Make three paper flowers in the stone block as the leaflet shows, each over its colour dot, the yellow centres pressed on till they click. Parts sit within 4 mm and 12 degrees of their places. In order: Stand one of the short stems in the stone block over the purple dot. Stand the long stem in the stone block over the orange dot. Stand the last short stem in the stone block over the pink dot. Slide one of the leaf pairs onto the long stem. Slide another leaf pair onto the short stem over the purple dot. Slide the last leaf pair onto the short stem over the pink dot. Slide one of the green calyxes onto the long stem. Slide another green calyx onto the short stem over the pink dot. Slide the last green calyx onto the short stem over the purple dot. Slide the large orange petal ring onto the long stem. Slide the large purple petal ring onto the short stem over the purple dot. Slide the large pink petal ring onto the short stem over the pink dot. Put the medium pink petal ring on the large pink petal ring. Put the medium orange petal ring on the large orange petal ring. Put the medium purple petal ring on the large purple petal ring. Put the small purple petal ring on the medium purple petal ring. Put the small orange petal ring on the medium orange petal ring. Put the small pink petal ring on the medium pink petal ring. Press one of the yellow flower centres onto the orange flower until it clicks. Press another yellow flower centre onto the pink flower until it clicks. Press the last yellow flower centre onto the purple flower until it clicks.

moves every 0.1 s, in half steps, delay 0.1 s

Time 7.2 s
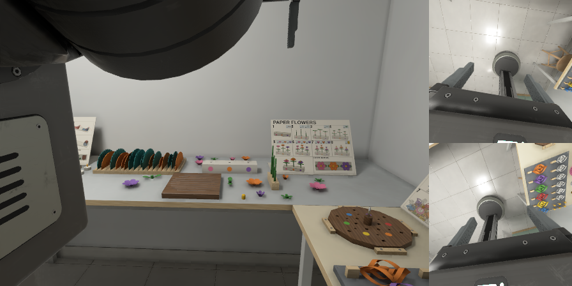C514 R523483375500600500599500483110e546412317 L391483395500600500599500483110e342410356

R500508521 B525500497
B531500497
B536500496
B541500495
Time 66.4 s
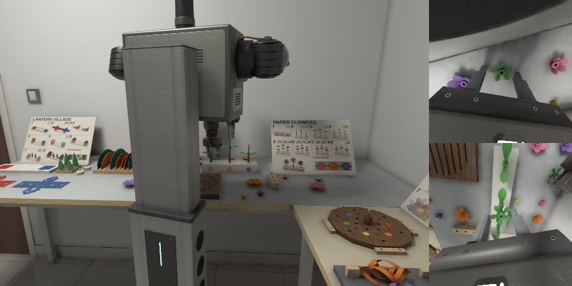C514 R521570569500600500473500596044e569475541 L498615620506599510586500449058e460515570

R500542500
R500548500 L500502500500500500482
R500540500
R500524500
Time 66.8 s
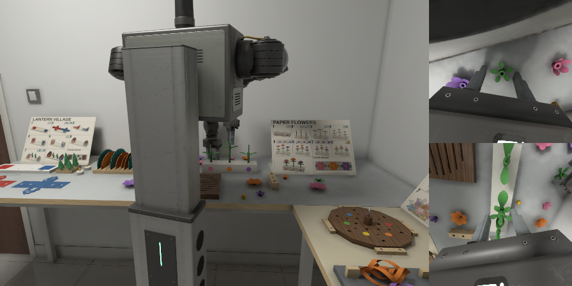C514 R521579569500600499473501596044e568481542 L498616620506599510586500449050e462517568

hold
hold
hold
hold
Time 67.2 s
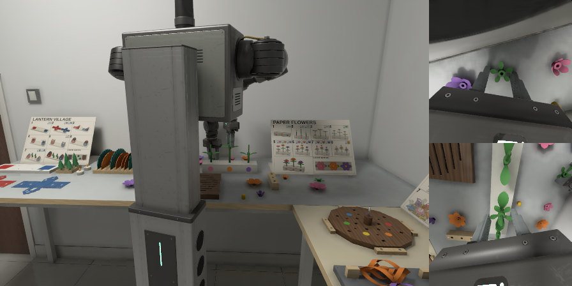C514 R521581569500600500473500596044e568483542 L498616620506599510586500449045e462517568

hold
R500500500500500500514
hold
hold
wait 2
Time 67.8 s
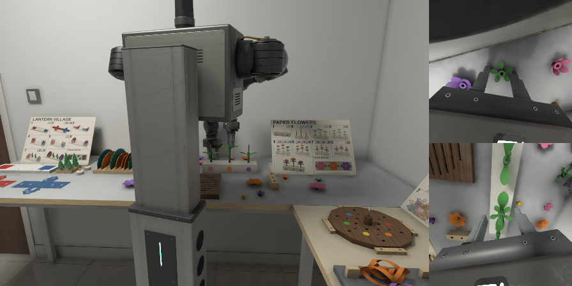C514 R521581569500600500473500596058e568483542 L498616620506599510586500449045e462517568

hold
R500490500 L500492500
R500474500 L500476500
R500456500 L501458498500506500500
R504448497 L500448496500518500500
R521454496500504500500e521462491 L502442485498530499500e453438543
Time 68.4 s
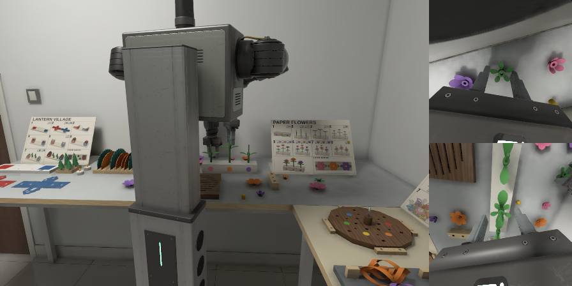C514 R521576569500600500473500596058e569480542 L499612620506599511585500448045e459513572

R548474488500506500500e544474483 L502440476498536499500
R577496481500510500500e565490474 L504440468500538500500
R599512475500512500500e587502464 L506446460500538500500
R611518473500514500500 L508450454498538499500
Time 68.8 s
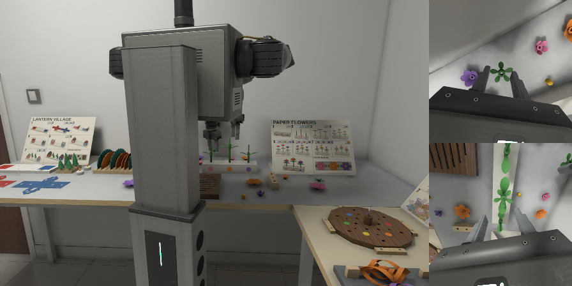C514 R529570567500600500477500597058e577475539 L499600616509599509572500430045e449501580

R615522471500516500500 L506454448497540501500
R613524467500516500500 L504456447497540501500
R611526466498514499500 L503456446500540500500
R610526463498514499500e577510440 L502454448500538500500
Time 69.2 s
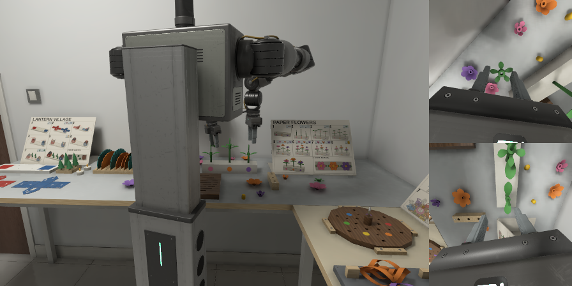C514 R552575561500600500487500599058e595477529 L500591607511599506550500414045e443491583

R609528460500516500500e573510435 L499454449498538499500
R609532458500516500500e570514432 L498452451497540501500
R605534456500514500500e566516432 L498452451500540500500
R604538453500514500500 L500456447500540500500
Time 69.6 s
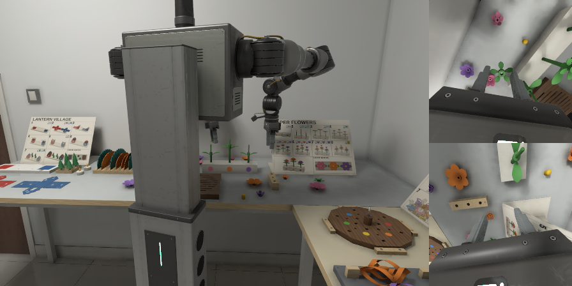C514 R573580554499600500497500600058e610480516 L500582597513599503526500403045e439483585

R604538453501516498500 L501458445500538500500
R603540455501516498500 L503462442497540501500e501462498
R604540458500514500500 L502466439497540501500e505460496
R606542459500514500500 L500474438497538501500e507468495
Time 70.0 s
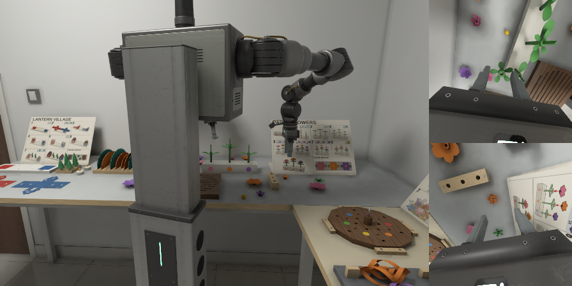C514 R594588545500600500507500600058e621484502 L500574586513599500499500400045e437475585

R603544459500514500500 L497488441500536500500e504486497
R599542462501514498500 L493498450500530500500e503496499
R590538466e518530455 L490512465500524500500e503504499
R573534472501504498500 L490518481500518500500
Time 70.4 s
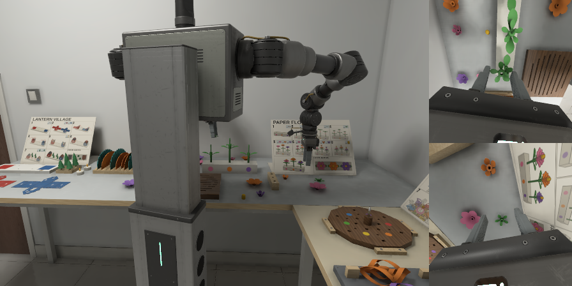C514 R614596537500600500517500599058e627488491 L500570575512599496475500403045e438471584

R554528482 L493516492500512500500
R533522491 L495510497498506499500
R517514494 L496506500498504499500
R506506497
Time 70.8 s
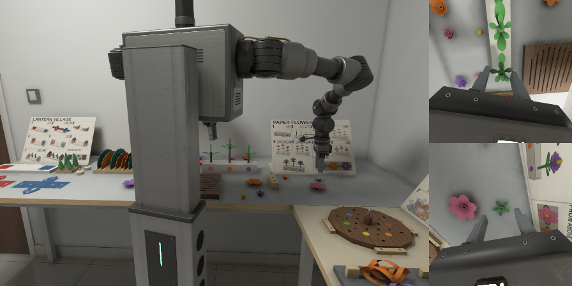C514 R626603532500600500518500598058e629493486 L499573572512599495466499406045e438473584

L498500499
hold
hold
hold
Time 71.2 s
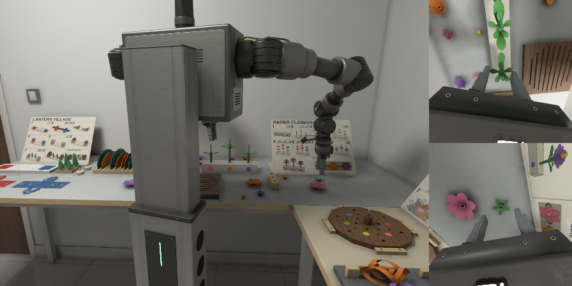C514 R627603532500600500518500598058e629493486 L498573572512599494465499406045e438473584

hold
R499514502 L489506496502500501500
R500530500500502500500 L481512494
R501546498 L482518492
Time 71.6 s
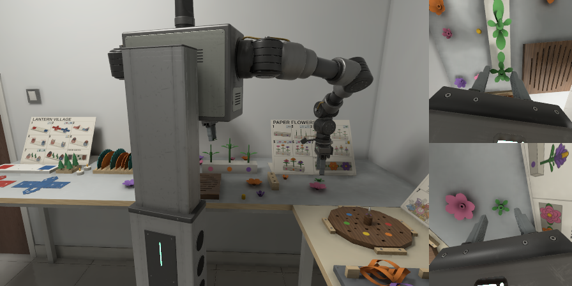C514 R627605532500600500518500598058e628494486 L497574572512599495465500406045e438473584

R500550500 L490520497
R500544500 L497522498
R500532500500500500500 L498522499
R500518500 L500528500
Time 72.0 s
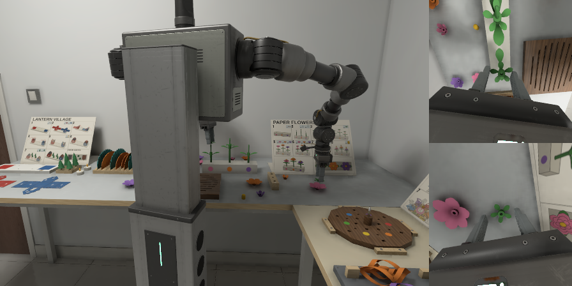C514 R627614532500600500519500598058e626500488 L496578571511599495465499406045e436476585

R500508500 L500534500
L500540500
R500502500500500500482 L498544499
L500536500
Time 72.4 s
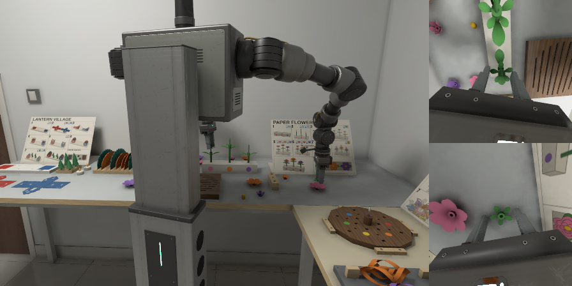C514 R627616532500600500519500598058e626502489 L496585571512599495465499406045e437481585

L500522500
L500508500
hold
hold
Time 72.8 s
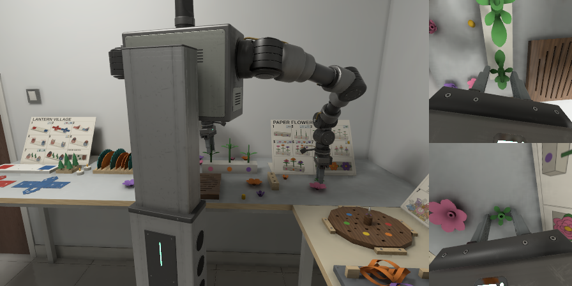C514 R627616532500600500519500598045e626502489 L496589571512599495465500406045e438485585

R498500499500500500495
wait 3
L500500500500500500514
hold
hold
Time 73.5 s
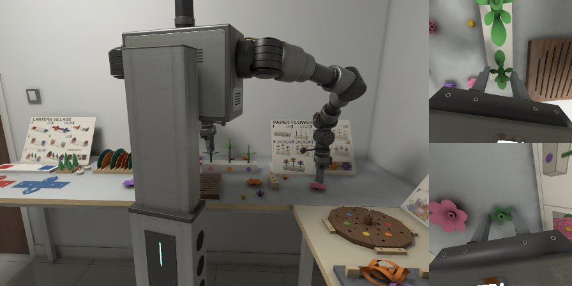C514 R627616532500600500519500598044e626502489 L496589571512599495465500406047e438485585

hold
R500490500 L500490500
R500472500 L500474500e502474501
R492448507 L497456501500500500522
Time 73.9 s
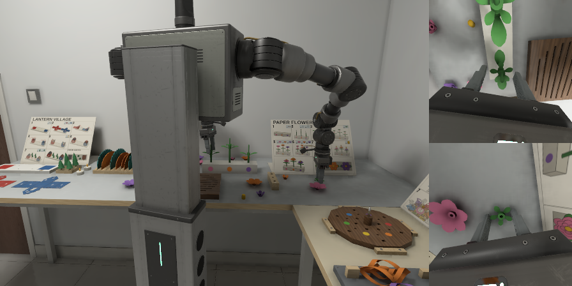C514 R627616532500600500519500598044e626502489 L496589571512599495465500406059e438485585

R475424516 L496444500
R451418530500498500500 L478446499500502500500
R430422543500494500500 L452454500
R412438554498488499500e481468551 L422468500498504499500
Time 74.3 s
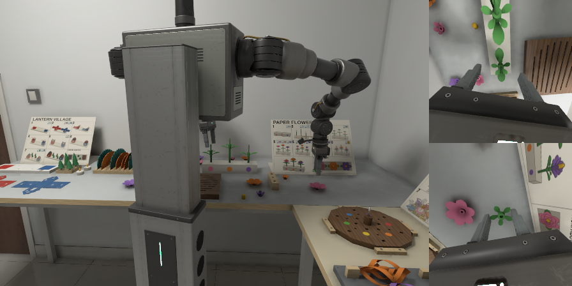C514 R623603535500600500519500598044e628494488 L494579571511599495464500407081e436477585

R403450558497484501500e471474564 L402476500498506499500
R399458561497482501500e463478571 L386484498499506497500
R397462557500482500500e459480569 L384488494499506497500
R395466551500482500500e455482569 L383496492498506499500
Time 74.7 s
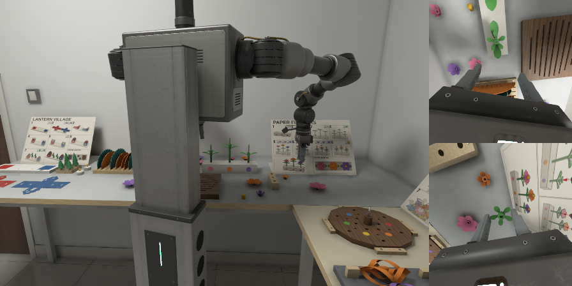C514 R605592546500600499510501600044e623488499 L476574571512599495461500408081e417472586

R392466545500482500500e452482565 L385500488498506499500
R391462531499482502500e453482563 L385506484498506499500
R391456514499482502500 L387510480499506497500e371526464
R389456506500482500500 L388516474498506499500
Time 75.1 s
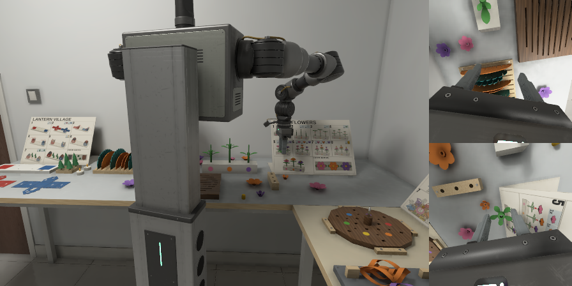C514 R584585555500600500497500600044e613485512 L454574569514599493458500409081e393472583

R386460512500482500500 L392520464498506499500e378544448
R387470521500484500500 L395524455498506499500e383544439
R393476532499484502500 L401524447499506497500
R404480533499484502500 L407526436
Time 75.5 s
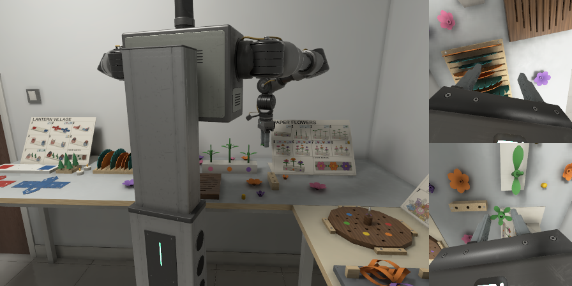C514 R561578557500600500485500599044e603481523 L432577562515599492454500411081e368480573

R424486529500488500500 L418528426498506499500e410538424
R445490520500492500500 L422528417498506499500
R464492514500494500500 L428530411498506499500
R479496509 L435536411498506499500
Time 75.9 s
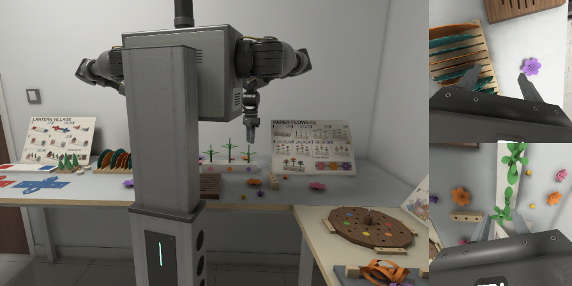C514 R545574563500600499477501597044e590480532 L415583548516598491450500413081e349487558

R488498505 L443544410498506499500
R495500502 L453552416499506497500
L465558428
R500500500500498500500 L478554449500504500500e487530470
